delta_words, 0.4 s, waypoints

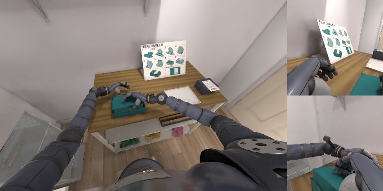R -106 504 348, -74 59 -31, -61 -40 68, 51, tips 12 14 124, 21 79 126, 4 80 126, -13 84 122, -27 83 109. L -126 543 500, 80 60 -4, -32 37 -87, 51, tips 16 -13 124, 21 -79 126, 4 -79 125, -13 -80 122, -28 -82 109. Base. Head -14 50. Camera 1424, 0 77 64, 100 0 0

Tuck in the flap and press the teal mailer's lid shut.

R left 1 down 10 near 3 tipnear 9 tipright 7 close 4t502504500i500500500m500500500r500490499l500499501 L left 1 tipaway 0 open 1t500500500i500500500m500500500r500499500l500500500 B500500500
